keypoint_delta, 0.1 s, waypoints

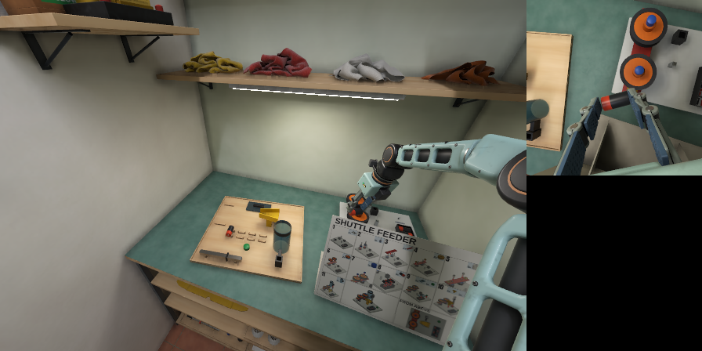R 373 530 564, -5 96 29, 99 0 17, 49. Base. Camera 756, 0 56 83, 100 0 0

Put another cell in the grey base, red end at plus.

R593510490527498523509498490 B500500500
